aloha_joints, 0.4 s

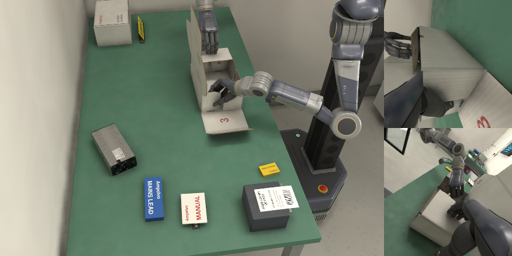R joints 54 64 -76 92 99 -81 -58, 442 -145 131, 0 7 -100, -2 100 7, 79, tips 15 -1 124, 20 95 125, 4 93 125, -12 95 122, -28 96 107. L joints 79 29 -98 108 51 -53 -81, 470 104 41, 66 1 -75, -1 100 0, 0, tips 13 -41 124, 22 -53 127, 6 -52 125, -13 -50 121, -27 -50 109. Torso joints 566. Base. Camera 705 1146 1019, -9 -68 -72, -99 15 -1
[1.370, 0.513, -1.711, 1.893, 0.885, -0.919, -1.412, 0.00, 0.013, -0.041, 0.124, 0.022, -0.053, 0.127, 0.006, -0.052, 0.125, -0.013, -0.050, 0.121, -0.027, -0.050, 0.109, 0.948, 1.121, -1.330, 1.609, 1.728, -1.418, -1.014, 0.83, 0.015, -0.001, 0.124, 0.020, 0.095, 0.125, 0.004, 0.093, 0.125, -0.012, 0.095, 0.122, -0.028, 0.096, 0.107, 0.566, 0.000, 0.000, 0.000]

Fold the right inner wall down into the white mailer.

[1.403, 0.512, -1.744, 1.873, 0.917, -0.884, -1.466, 0.00, 0.021, -0.082, 0.100, 0.018, -0.027, 0.114, 0.005, -0.044, 0.120, -0.012, -0.046, 0.119, -0.027, -0.049, 0.108, 0.921, 1.116, -1.337, 1.618, 1.707, -1.399, -0.983, 0.84, 0.015, -0.001, 0.124, 0.021, 0.095, 0.126, 0.003, 0.096, 0.126, -0.012, 0.095, 0.122, -0.028, 0.096, 0.107, 0.565, 0.000, 0.000, 0.000]
